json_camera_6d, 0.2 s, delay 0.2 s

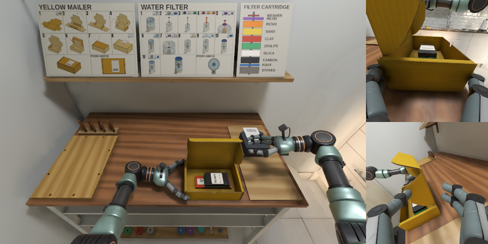R 279 98 667, -93 9 34, 28 -39 88, 60, tips 0 -39 145, 12 38 147, -12 38 146. L 18 250 716, 98 15 11, -2 66 -75, 126, tips 0 83 140, 12 -82 140, -12 -82 141. Base. Head 0 41. Camera 1563, 0 -75 -66
{"right": {"position": [0.279, 0.098, 0.667], "rotation": [-0.217, -0.916, -0.338, 0.282, -0.390, 0.876], "gripper": 0.060, "thumb": [0.000, -0.039, 0.145], "index": [0.012, 0.038, 0.147], "middle": [-0.012, 0.038, 0.146]}, "left": {"position": [0.018, 0.250, 0.716], "rotation": [0.188, -0.735, -0.652, -0.016, 0.661, -0.750], "gripper": 0.126, "thumb": [0.000, 0.083, 0.140], "index": [0.012, -0.082, 0.140], "middle": [-0.012, -0.082, 0.141]}, "base": [0.000, 0.000, 0.000], "head": [0.000, 0.720]}

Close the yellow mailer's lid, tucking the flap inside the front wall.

{"right": {"position": [0.269, 0.067, 0.637], "rotation": [-0.054, -0.999, 0.006, 0.335, -0.012, 0.942], "gripper": 0.069, "thumb": [0.000, -0.044, 0.145], "index": [0.012, 0.042, 0.147], "middle": [-0.012, 0.042, 0.146]}, "left": {"position": [0.018, 0.250, 0.716], "rotation": [0.188, -0.734, -0.652, -0.018, 0.662, -0.750], "gripper": 0.126, "thumb": [0.000, 0.059, 0.148], "index": [0.012, -0.060, 0.148], "middle": [-0.012, -0.063, 0.148]}, "base": [0.000, 0.000, 0.000], "head": [0.000, 0.721]}
